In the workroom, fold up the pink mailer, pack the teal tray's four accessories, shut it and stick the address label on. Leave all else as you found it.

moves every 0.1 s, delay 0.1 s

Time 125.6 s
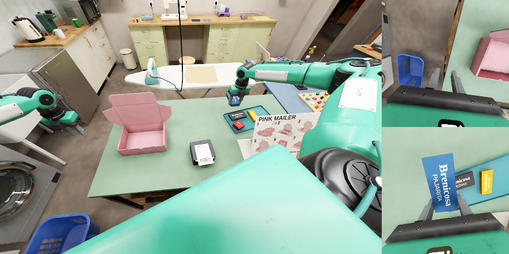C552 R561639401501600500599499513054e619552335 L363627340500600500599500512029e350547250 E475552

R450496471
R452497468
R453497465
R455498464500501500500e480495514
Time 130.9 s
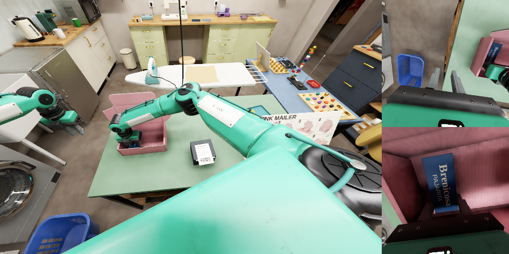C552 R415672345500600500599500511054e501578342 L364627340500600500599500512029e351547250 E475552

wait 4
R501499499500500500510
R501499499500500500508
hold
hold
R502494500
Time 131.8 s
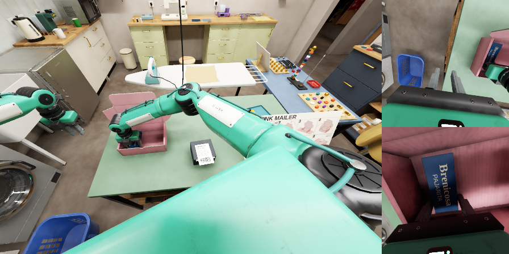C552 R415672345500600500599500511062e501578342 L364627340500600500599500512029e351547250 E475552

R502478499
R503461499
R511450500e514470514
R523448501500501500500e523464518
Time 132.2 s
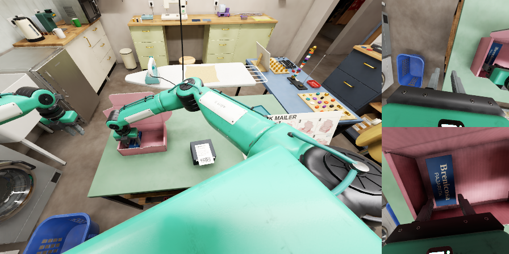C552 R416660345500600500599500511062e505568346 L364627340500600500599500512029e351547250 E475552

R540461503500503500500e536469521
R554477505500506500500
R562491505499512500500
R565498505499516499505e554492517
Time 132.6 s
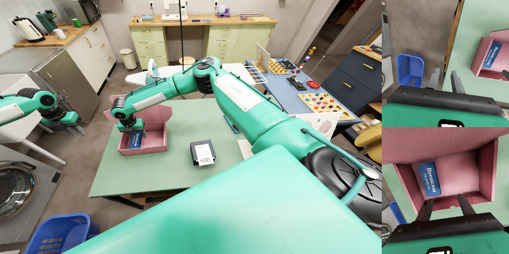C552 R434647347499600501600501504062e525559356 L364629340500600500599500512029e351547250 E475552

R565500506499518499500e555491513 Le501504501
R564500506499519500505e556492509
R564500507499519499500
R564500509499519499504
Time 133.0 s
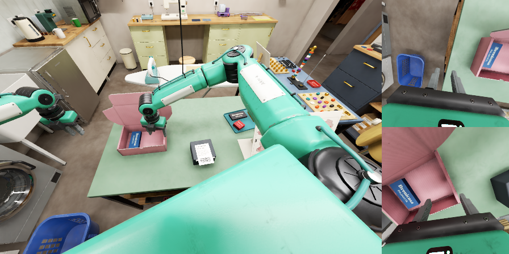C552 R462645350499600500597501477072e551553360 L363627339500600500599500512029e351546250 E475552

R563501512500519500500
R562500514500518500505e557496494
R561500516499518499500
R560500519500518499504
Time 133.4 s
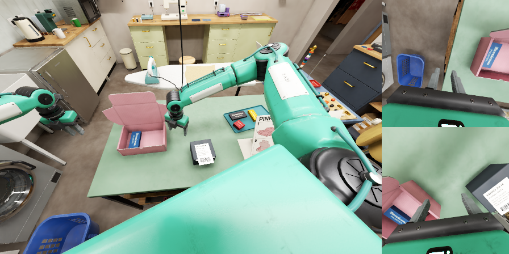C552 R489646355499600500587501451081e577552357 L363627340500600500599500512029e351547250 E475552

R560500520500518500500
R559499520500519500504e551499480
R558499521500519499500e545498479
R557499522500518499504e542502477
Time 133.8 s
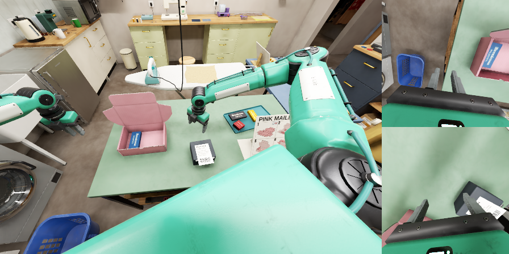C552 R515646364500600500570500428089e601552347 L363627340500600500599500512029e350547250 E475552

R557499524500518500500e541502475
R556500526500518500500e535503476
R554500529500518500500e529502478
R553500531500518499500e522505482
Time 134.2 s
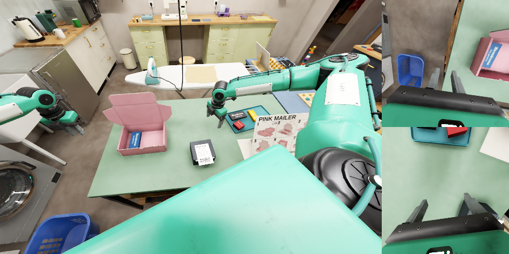C552 R540646376499600500547500412093e618553336 L363627340500600500599500512029e350547250 E475552

R552498533500518499500e517504485
R551499533500516500500e513502488
R551499534501509500500e509501491
R550499534
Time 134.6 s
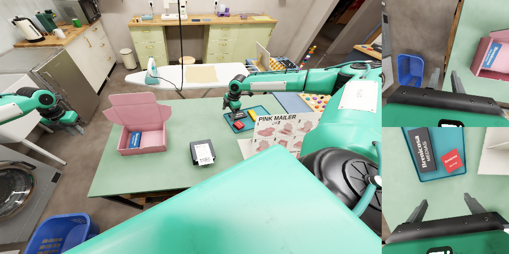C552 R563646390499600499524500403093e625554329 L363627340500600500599500512029e350547250 E475552

R545499530
R538499524
R527501517
R517503510
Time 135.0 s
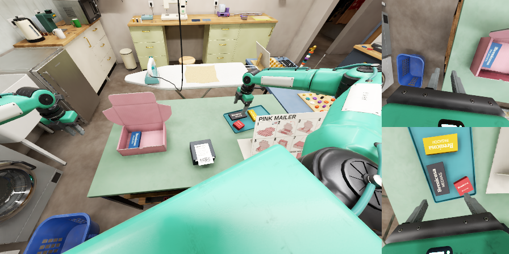C552 R583646403499600500523500403093e626555328 L363627340500600500599500512029e350547250 E475552

R507501505
hold
hold
hold
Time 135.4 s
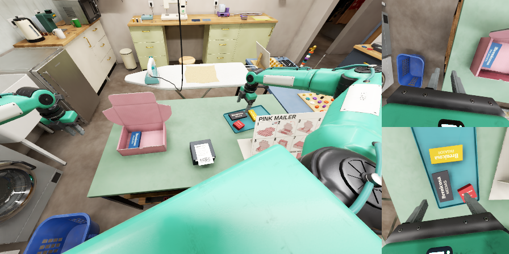C552 R585647405500600500523500403093e626556328 L363627340500600500599500512029e350547250 E475552

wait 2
R499499498
R498498498
R498498498
hold
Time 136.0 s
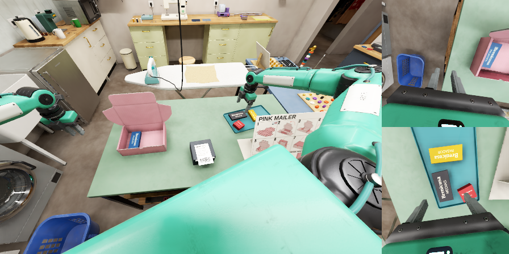C552 R585647405500600500523500403093e626556328 L363627340500600500599500512029e350547250 E475552

hold
R500515502500498500460
R500530504500497500460e485505516
R500532504500497499460
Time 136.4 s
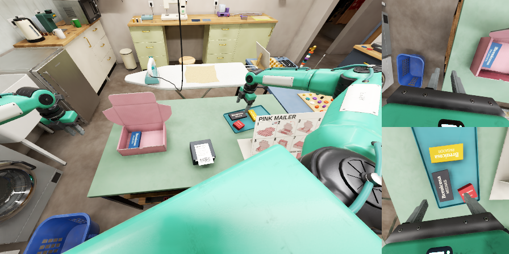C552 R585652406500600500525500403072e623557332 L363627340500600500599500512029e350547250 E475552

R500527503500498499463
R500520500
R500513499
R501505498
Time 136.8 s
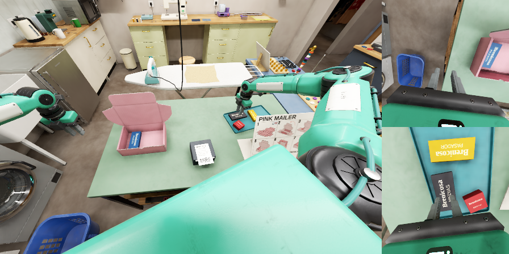C552 R585663407501600499527499404024e619560335 L363627340500600500599500512029e350547250 E475552

R500500498
hold
hold
R499500499
R500502499
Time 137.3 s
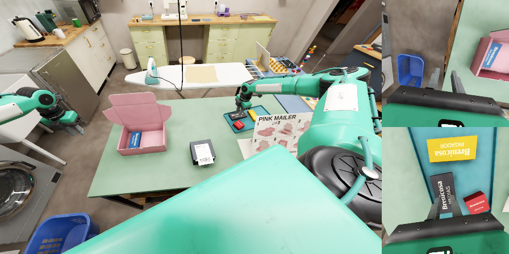C552 R585664407501600500527499404024e619560335 L363627340500600500599500512029e350547250 E475552

R500503499
R499503499
R499503499
R500503499
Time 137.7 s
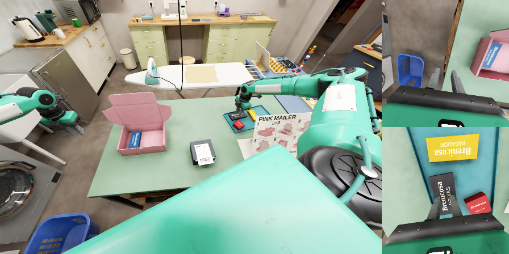C552 R585666407501600499527499404024e619561335 L363627340500600500599500512029e350547250 E475552

R500503499
R500503498
R500503498
R500503499
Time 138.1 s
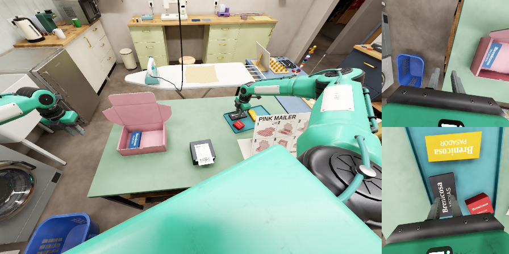C552 R585668407501600499527499404024e618562336 L363627340500600500599500512029e350547250 E475552

R500498499
hold
hold
hold
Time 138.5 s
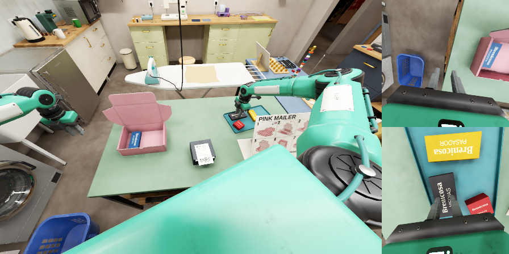C552 R585668407501600499527499404024e618562336 L363627340500600500599500512029e350547250 E475552

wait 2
R499500499
R500502498
R501501494
R502501489
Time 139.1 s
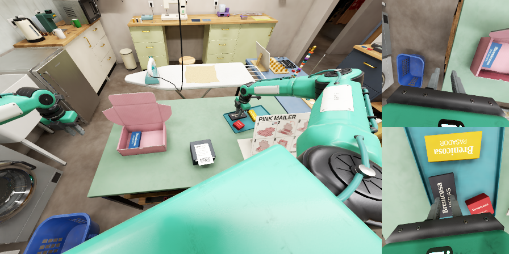C552 R585668407501600500527500404024e619562335 L363627340500600500599500512029e350547250 E475552

R503501488
R504502488
R503501492
hold
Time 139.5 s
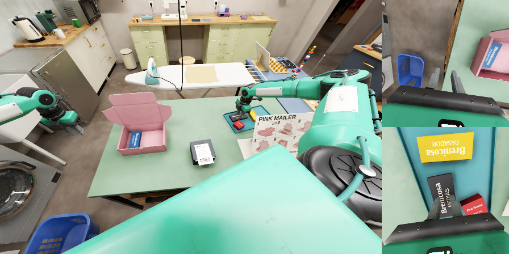C552 R586668402501600500527500404024e622561333 L363627340500600500599500512029e350547250 E475552

hold
R500492498
R500482498500500500529
R500477499
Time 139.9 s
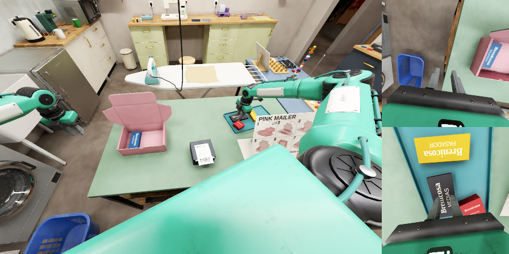C552 R586665402501600500527499404026e623560331 L363627340500600500599500512029e350547250 E475552

R500477499501500501540
R500479499500500500534
R500481499
R499488499500500500500
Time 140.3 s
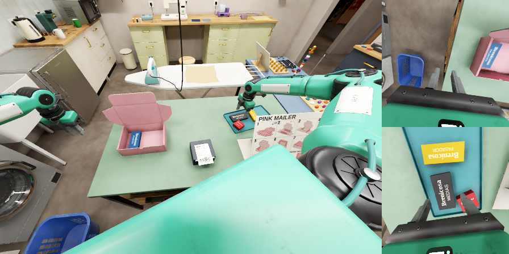C552 R586657402500600500527500404081e626558329 L363627340500600500599500512029e350547250 E475552

hold
hold
hold
R500508501
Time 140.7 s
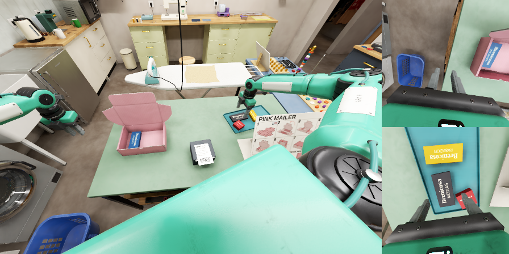C552 R586656402500600500527500404081e626558328 L363627340500600500599500512029e350547250 E475552

R500518503500499500500e489503511
R500523502e488504511
R500522500e489505510
R500518498e491506508
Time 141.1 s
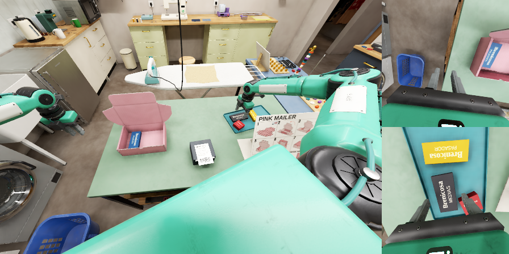C552 R586665403500600500528500404081e622560332 L363627340500600500599500512029e350547250 E475552

R500513498
R500510498
R499507499
R499504499
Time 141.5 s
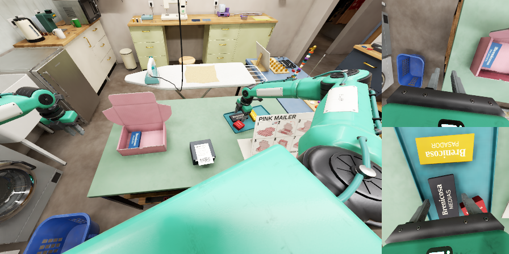C552 R586670403500600500528500404081e620562334 L363627340500600500599500512029e350547250 E475552

hold
hold
R500498499501499500460
R500498499500499500460
